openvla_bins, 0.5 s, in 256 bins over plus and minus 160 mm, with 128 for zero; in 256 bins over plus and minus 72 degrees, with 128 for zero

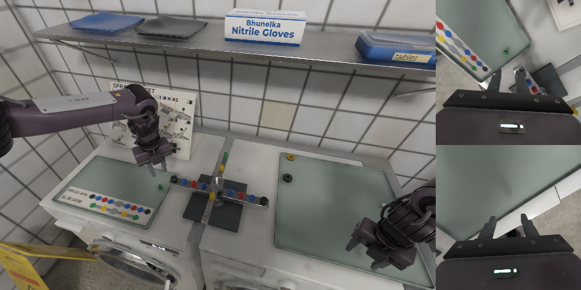R 400 307 547, 0 73 69, 70 49 -52, 55. L -209 91 699, 1 74 68, 86 -35 37, 30. Base. Camera 676, 0 -73 -69

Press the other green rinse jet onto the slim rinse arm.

128 128 128 128 128 128 127 114 161 170 128 108 108 70 128 128 128
